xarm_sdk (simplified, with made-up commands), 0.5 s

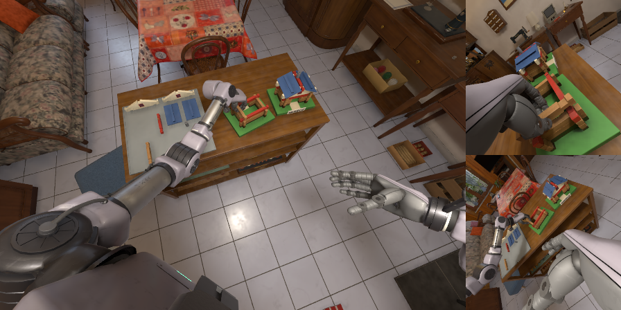R 399 -174 428, -50 80 -33, 77 24 -59, 96, tips 15 -12 123, 26 105 124, 5 106 125, -16 106 122, -40 102 103. L 688 265 121, 7 -3 -100, -86 51 -7, 8, tips 15 -36 124, 22 -59 125, 5 -58 125, -12 -43 56, -28 -40 51. Base. Head 30 69. Camera 209 28 838, 32 18 -93, 50 -87 0
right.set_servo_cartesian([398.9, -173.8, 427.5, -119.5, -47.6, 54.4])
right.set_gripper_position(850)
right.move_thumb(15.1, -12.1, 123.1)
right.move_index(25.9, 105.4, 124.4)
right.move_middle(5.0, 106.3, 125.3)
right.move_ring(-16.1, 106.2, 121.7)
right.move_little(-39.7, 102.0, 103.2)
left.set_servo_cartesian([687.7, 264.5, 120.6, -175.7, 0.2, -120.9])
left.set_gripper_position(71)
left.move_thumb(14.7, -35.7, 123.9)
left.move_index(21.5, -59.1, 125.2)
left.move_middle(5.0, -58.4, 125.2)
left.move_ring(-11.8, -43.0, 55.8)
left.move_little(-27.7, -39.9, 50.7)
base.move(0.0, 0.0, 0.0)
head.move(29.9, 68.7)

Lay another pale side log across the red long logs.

right.set_servo_cartesian([398.6, -173.9, 427.4, -119.5, -47.6, 54.4])
right.move_thumb(15.0, -12.0, 123.1)
right.move_ring(-16.1, 106.2, 121.8)
left.set_servo_cartesian([685.4, 264.4, 112.5, -176.0, -0.2, -122.1])
left.set_gripper_position(0)
left.move_thumb(17.8, -62.5, 112.0)
left.move_index(20.5, -45.0, 119.7)
left.move_middle(5.0, -45.5, 118.8)
left.move_ring(-11.7, -42.8, 55.9)
left.move_little(-27.6, -40.3, 50.3)
base.move(0.1, 0.0, 0.0)
